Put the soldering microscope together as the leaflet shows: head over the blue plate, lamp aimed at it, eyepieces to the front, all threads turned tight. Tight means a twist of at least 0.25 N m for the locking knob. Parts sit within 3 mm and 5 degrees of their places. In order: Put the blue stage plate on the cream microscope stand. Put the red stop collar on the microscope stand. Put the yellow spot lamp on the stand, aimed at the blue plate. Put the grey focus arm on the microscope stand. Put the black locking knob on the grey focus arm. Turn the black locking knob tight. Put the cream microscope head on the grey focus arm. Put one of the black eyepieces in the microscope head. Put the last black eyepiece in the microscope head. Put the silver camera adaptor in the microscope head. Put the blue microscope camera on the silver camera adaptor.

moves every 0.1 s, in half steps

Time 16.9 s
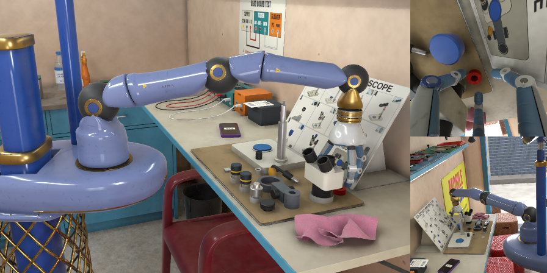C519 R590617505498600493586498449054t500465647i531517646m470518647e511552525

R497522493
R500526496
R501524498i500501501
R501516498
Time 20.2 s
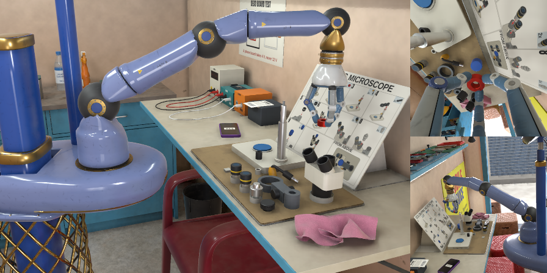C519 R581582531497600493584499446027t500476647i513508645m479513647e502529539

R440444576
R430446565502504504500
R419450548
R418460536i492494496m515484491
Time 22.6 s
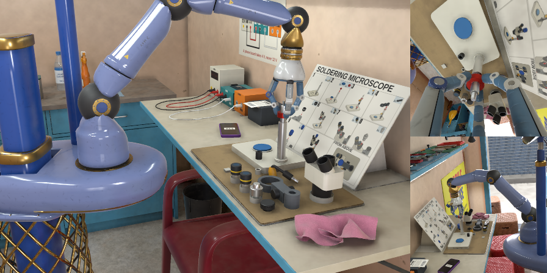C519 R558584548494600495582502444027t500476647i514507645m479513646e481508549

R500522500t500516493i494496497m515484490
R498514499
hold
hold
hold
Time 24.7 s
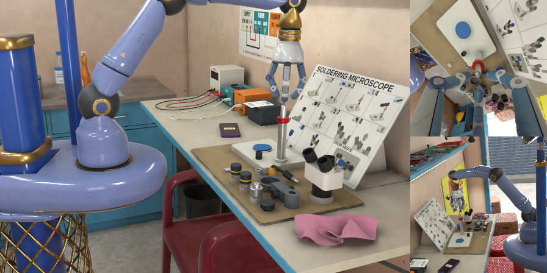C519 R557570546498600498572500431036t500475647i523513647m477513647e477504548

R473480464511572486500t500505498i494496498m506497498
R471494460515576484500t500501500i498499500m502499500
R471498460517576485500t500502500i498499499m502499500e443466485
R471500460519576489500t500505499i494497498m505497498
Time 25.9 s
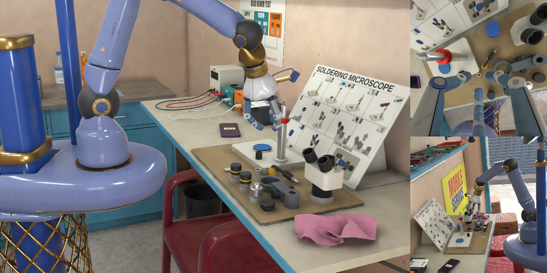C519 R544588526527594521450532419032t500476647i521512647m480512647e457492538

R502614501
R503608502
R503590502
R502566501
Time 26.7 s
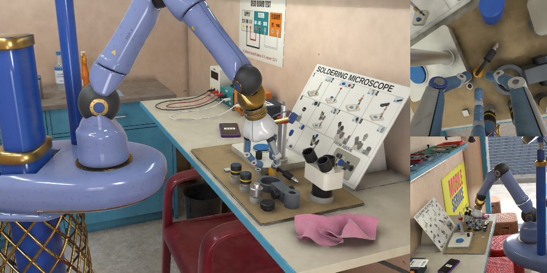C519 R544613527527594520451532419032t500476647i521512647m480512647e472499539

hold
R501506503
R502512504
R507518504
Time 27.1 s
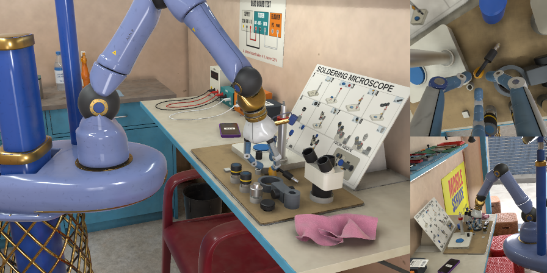C519 R545614527528594520451532419032t500476647i521512647m480512647e472500539

R510522504
R510524504
R510524504
R508518503
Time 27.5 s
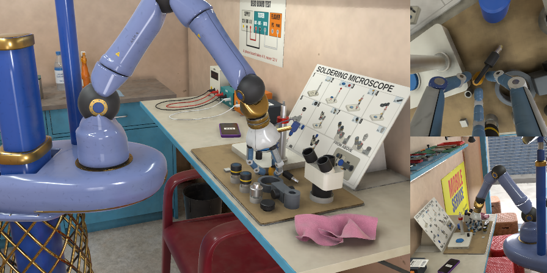C519 R547619528527594520451532419032t500476647i521512647m480512647e477502539

R505512503
R503504502
hold
R500500500
Rt500503500i497499500m503498500
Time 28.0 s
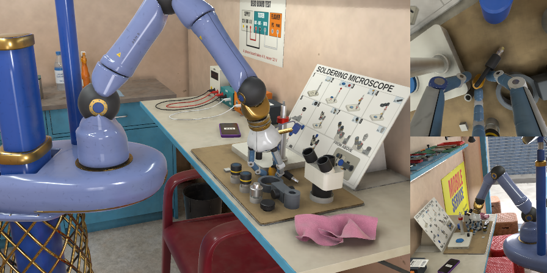C519 R548620528527594520451532419032t500476647i521512647m480512647e478503539

Rt500509500i492496500m508496500
Rt500506499i496498499m504498499
Rt500505498i493496497m507496497
Rt500508496i489494494m512493494
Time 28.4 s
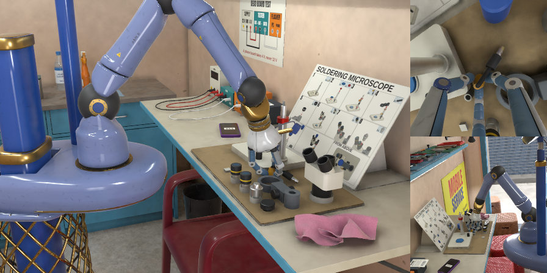C519 R547620528528594520451532419020t500482646i515509646m484510646e478503539

Rt500511495i486492493m514491492
hold
Rt500508497i490495496m510493495
hold
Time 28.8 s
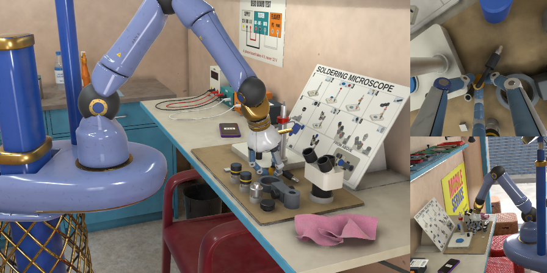C519 R547620528528594520451532419017t500483646i514508646m486509646e478503539

Ri490495495
hold
R498496499
R490478496
R483458494502502501500
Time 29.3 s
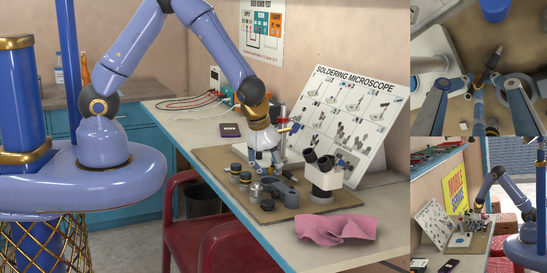C519 R547619528527594520451532419017t500483646i514508646m485509646e476502539

R481450500512512500500
R484454506524526503500t500508496m512492494e470482495
R490464515538538508500t500510495i488493493m513491492
R495472523546546510500t500508496i490494494m511492494
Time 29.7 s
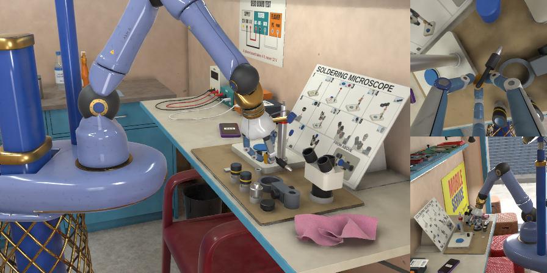C519 R543609529530591530437542434017t500483646i514508646m485509646e470498537

R497478524551550513500t500509496i488493494m513491493
R497480524551550516500t500511495i487493493m514491492
R496480526554546520500i486493492m515490491
R497480527554544523500
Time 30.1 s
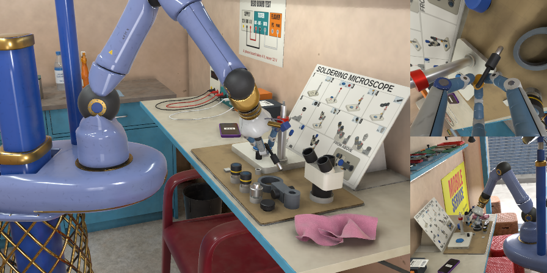C519 R543605535534580550416549478017t500483646i514508646m486508646e470498534

R497480527553542524500i486492492
R497480527554540527500
R497476531554536530500
R496472536553532532500
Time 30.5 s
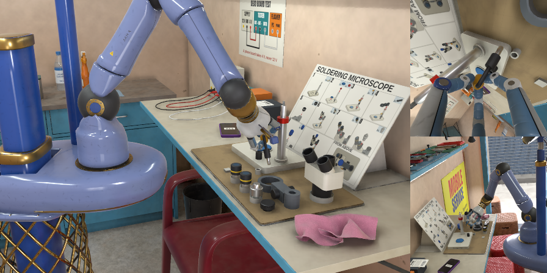C519 R542600542537564567407532521017t500483646i514508646m486508646e473500531

R495464549542526527500
R493460560532518520500
R493476552517508511500
R497500534t500510496i488494494m512491493
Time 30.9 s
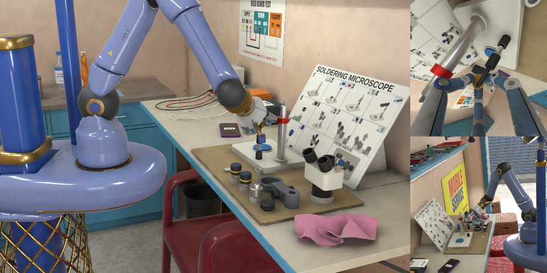C519 R541593553538553576408510539017t500483646i514508646m486508646e470498532

R499508516t500508497i491496496m510493495
R500504504501500498500
Ri491495495
hold
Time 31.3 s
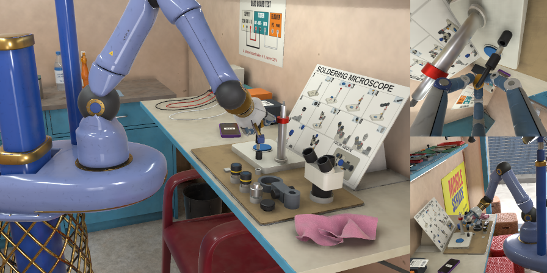C519 R541594555538552576408510539017t500483646i514508646m485508646e471499532

hold
R502500501498500499500
R502502501495500497500
R502508501
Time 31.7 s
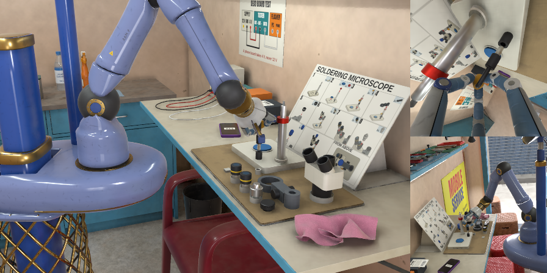C519 R541594555539553575409512539017t500483646i514508646m485508646e471499532

R500514500
R501524498
R500530500
R500526500
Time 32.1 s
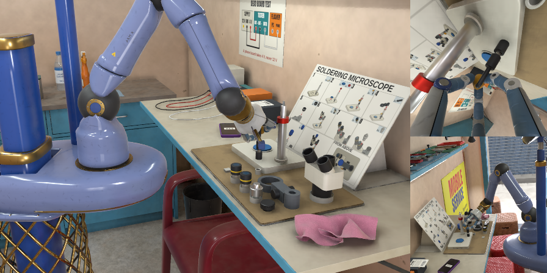C519 R541600555539553575409512539017t500483646i514508646m485508646e474501532

R500516500
R500506500
hold
hold
Rt500506497i493496497m508494496
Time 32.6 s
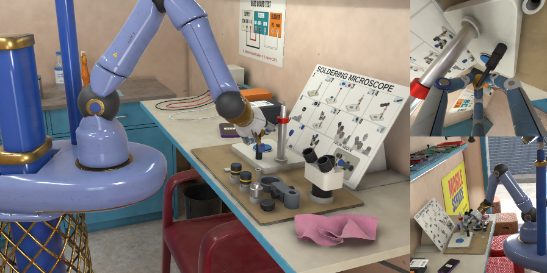C519 R542601555539553575409512539017t500483646i514508646m485508646e476502532

Rt500502499i498499499m503498499
Rt500499500i501500500m499500500
Rt500499500i501501500m499501500
Rt500498500i501501500m499501500
Rt500498500i502501500m498501500
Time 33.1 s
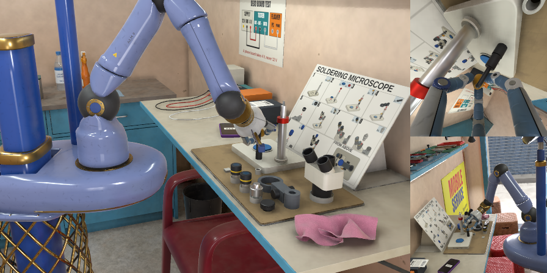C519 R542601555539553575409512539022t500481646i516509646m483510647e476502532

Rt500496500i504502500m496502500
Rt500496500i504502500
hold
Ri502501500
R498498499
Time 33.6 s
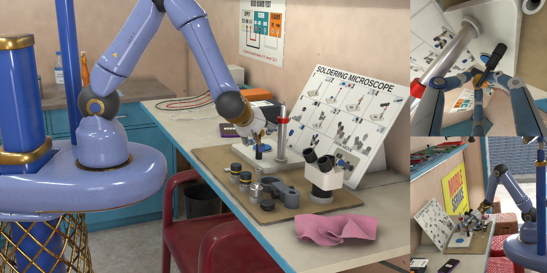C519 R542601555539553575409512539030t500476646i520511646m480511647e476502532

R489482495
R480462490
R477444483498498499500
R483440475492494497500t500497500i503502500m497502500
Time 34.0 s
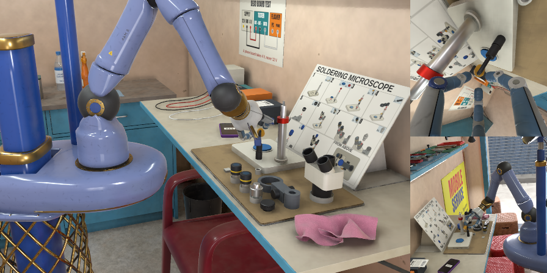C519 R538594553539553575409513538031t500476646i520512646m480512647e469498531

R498454451478486493500t500492500i508504500m493505500
R513472428465478487500t500490500i509505500m492505500
R524488411456470486500t500493500
R527494406454466487500e522510500
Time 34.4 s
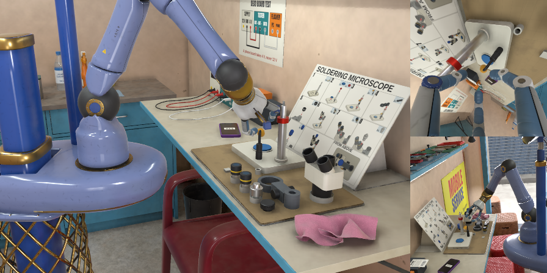C519 R540588539533566567406527521049t500467647i528516646m472516647e464495530

R525498405455464488500
R527498406456462491500
R527498406458462492500
R527500406457460494500
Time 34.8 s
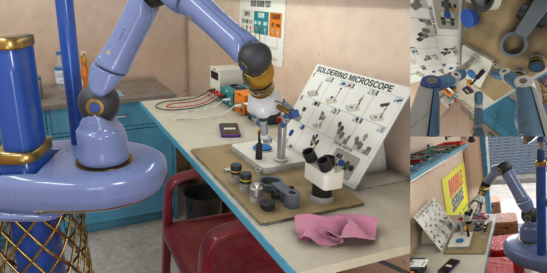C519 R545587519523583551407535485052t500466647i530517646m471517647e471499529

R527500406458458495500
R527500406461456499500
R529502407461454501500
R526512410463454502500
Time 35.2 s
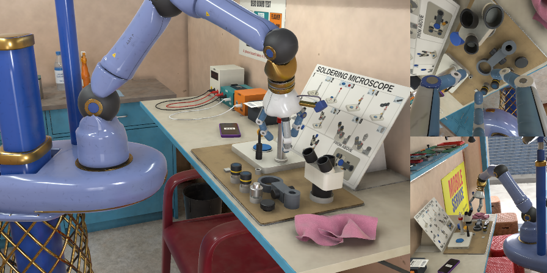C519 R550588498511594532419527449052t500466647i530517646m471517647e480505526

R524540425470460502500
R520570442479470503500
R513590468486484503500
R505594489494494501500
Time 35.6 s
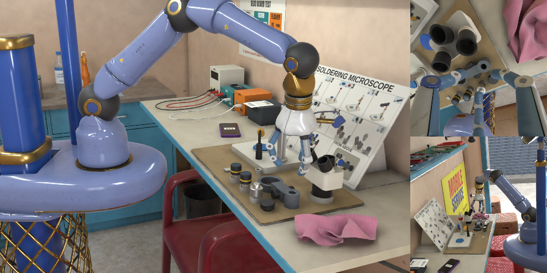C519 R554600485503598518432515429052t500466647i530517646m471517647e490514522

R502578501498498499500
R501554503
R499528502
hold
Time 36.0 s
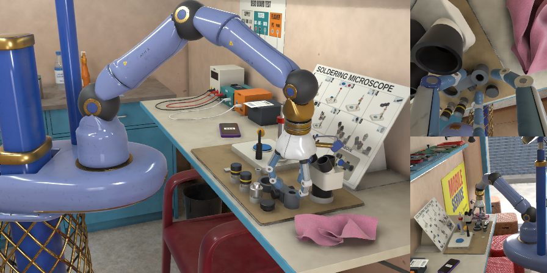C519 R554612486503598517432515428052t500466647i530517646m471517647e493518521

hold
hold
R498506499
R496516500499500502500
R497526501
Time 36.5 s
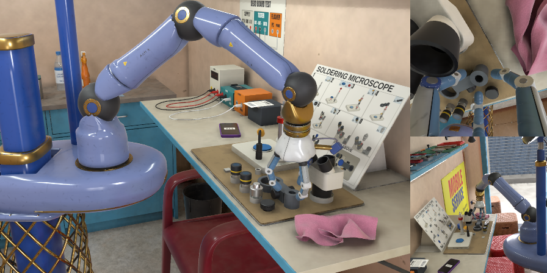C519 R553614485503599517432514428052t500466647i530517646m471517647e493518521

R502528501
R502522501
R502514501
hold
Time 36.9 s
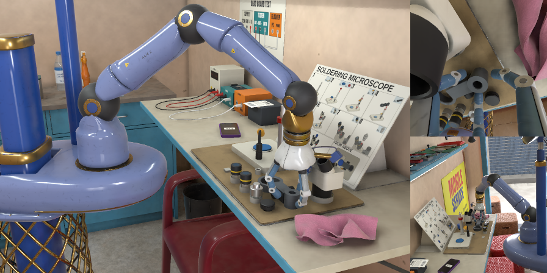C519 R554618486503599517432514428052t500466647i530517646m471517647e495520521

R500502500
Rt500503500i498499500m503498500
Rt500508500i493496500m508495500
Rt500512500i490494500m511494500
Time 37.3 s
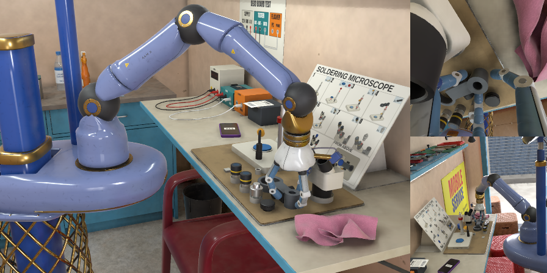C519 R554619486503599517432514428046t500469647i528516646m474515647e495520521

Rt500512500i490494500m510494500
Rt500501500i497498500m502499499
Rt500507496i491495495m511493494
Rt500516492i482490490m521487488
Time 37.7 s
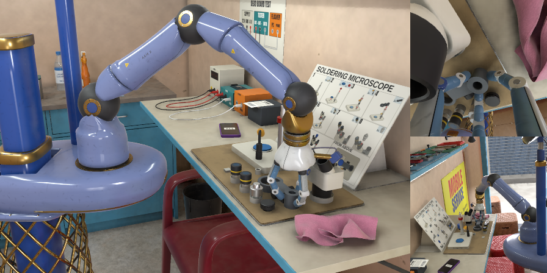C519 R554619486503599517432514428034t500474647i522512647m479513647e495520521

Rt500516493m520488489
hold
Rt500517492i481489490m522487487
Rt500520491i479487488m525485485
Rt500522490i476486486m527484483
R500498500
hold
Ri477485486
hold
R500496500
hold
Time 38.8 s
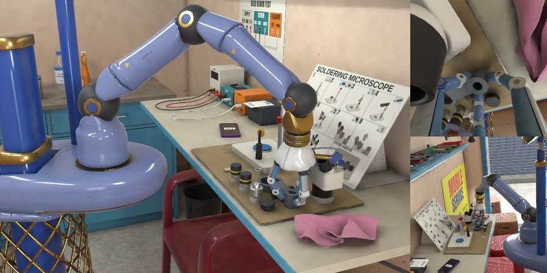C519 R554619486503599517432514428032t500476646i520512646m480512646e495521521

hold
hold
R498476499
R499452497
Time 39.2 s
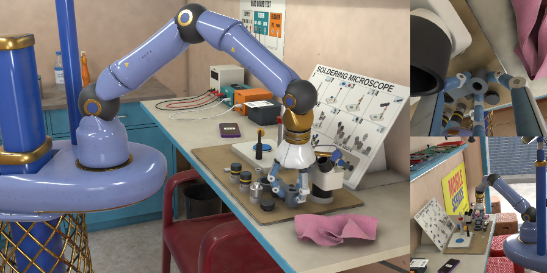C519 R554616486503599516432514428032t500476646i521511645m480512646e494520521

R501426491498500496500t500519491i479488489m524484486
R502408489497500493500t500520490i477487487m525483484
R497396505497500493500t500522489i476487486m526482483
R492398528498498496500
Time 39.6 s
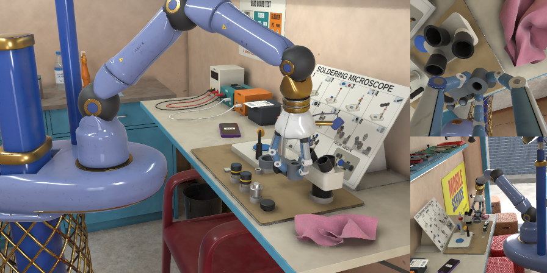C519 R554597486507599514433515427032t500476646i520512645m480512646e488512523

R484414554500498500500
R480430575504496505500e463464540
R476442589506496506500e464468541
R478450595507496507500
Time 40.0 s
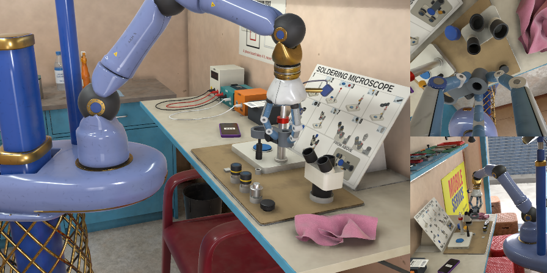C519 R550583501505599515434515426031t500476646i520512645m480512646e479504531

R478452598507496507500
R481454597507496507500
R489454600508496505500
R498454600510496504500
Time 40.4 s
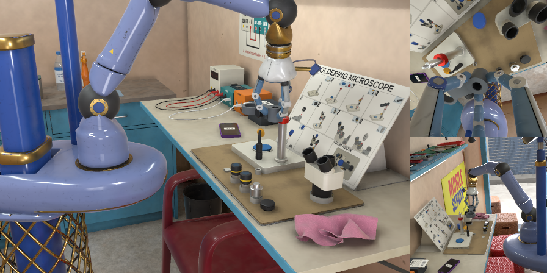C519 R546573522502598519436516425031t500476646i520512645m480512646e471499537

R513456598511496502500i477487487
R527460595510496499500
R540468590508496498500
R543476577
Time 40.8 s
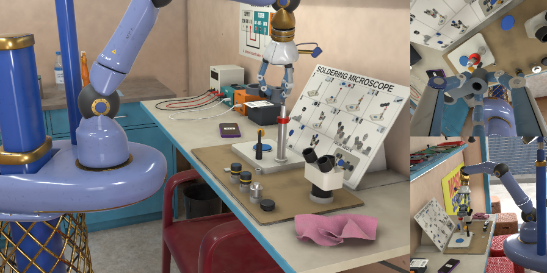C519 R553566541502597524438520424031t500476646i520512645m480512646e471499542

R539490551501498506500
R525502523498498511500
R513506506
hold
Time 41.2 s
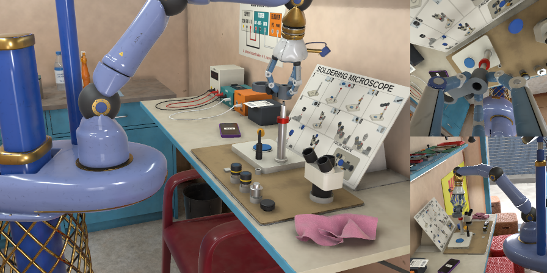C519 R557566546497597523438516423031t500476646i520512645m480512646e478504544

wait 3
Ri478486488m526481483
R498498499
hold
R498498499
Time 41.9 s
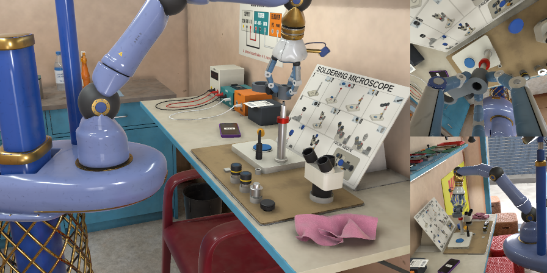C519 R557566546497597523438516423031t500476646i520511645m480512646e478504544

hold
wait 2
R499502502498500499500
R499506502
R497510501498502499500
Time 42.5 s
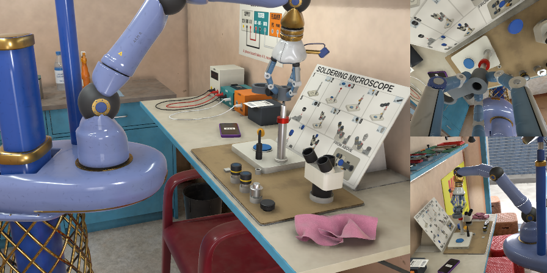C519 R557568546498598521438515423031t500476646i520511645m480512646e478504545

R497512501
R499518502
R500526500
R500530500
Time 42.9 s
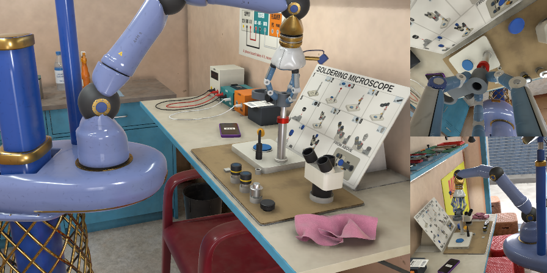C519 R557573547498598521438515423031t500476646i520511645m479511646e477504545

R498530499
R498532499
R498530499
R500520500
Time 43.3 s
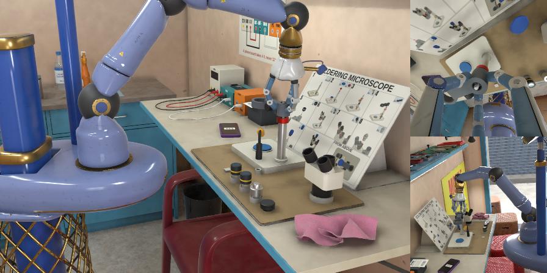C519 R557579547498598521438515423031t500476646i520511645m479511646e478504546

R500512500
Rt499523488i479487488m526481482
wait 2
R498500499500500500500t500517492i484490492m520485488
Rt500506498i494496498m507495497
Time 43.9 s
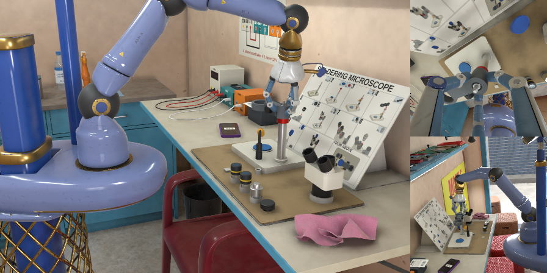C519 R557580547498598521438515423032t500475646i520511645m479511646e478504546

Rt500499500i501500500m500501500
Ri501501500m499501500
Rt500499500i501501500m499501500
Rt500499500i502501500m498501500
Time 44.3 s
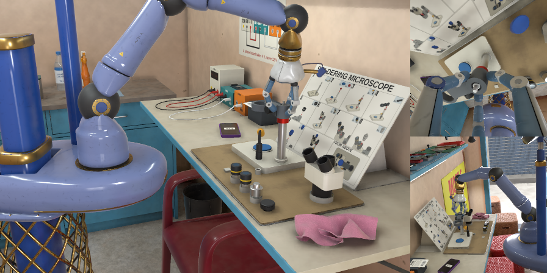C519 R557580547498598521438515423037t500472647i522512645m477513647e478504546

Rt500498500i503502500m497501500
R500500500t500498499
Ri501500500
Rt500499500i501501501m499501500
R500496500
